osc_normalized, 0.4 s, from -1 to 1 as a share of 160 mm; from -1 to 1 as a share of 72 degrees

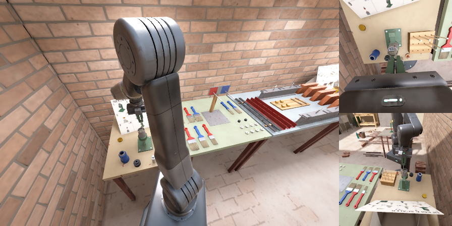R 369 284 275, 0 0 -100, 42 -91 0, 5. Base. Camera -87 17 768, 74 14 -66, 19 -98 0

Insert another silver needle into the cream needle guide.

[-0.003, 0.003, -0.368, 0.000, 0.000, 0.000, 1.00, 0.000, 0.000, 0.000]
